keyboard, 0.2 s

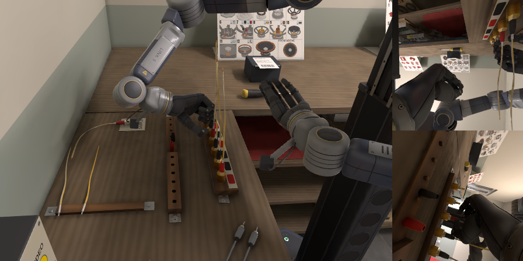R 57 432 646, 77 50 -39, 45 0 89, 6, tips 17 32 107, 18 63 108, 6 43 74, -10 40 66, -22 39 60. L 173 297 634, -46 -46 76, -39 -66 -64, 0, tips 15 -41 123, 22 -51 126, 4 -50 125, -12 -51 122, -27 -53 109. Base. Camera 493, 2 56 83, 100 -3 0

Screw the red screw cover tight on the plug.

R> d7 f2 s3 q2 x1
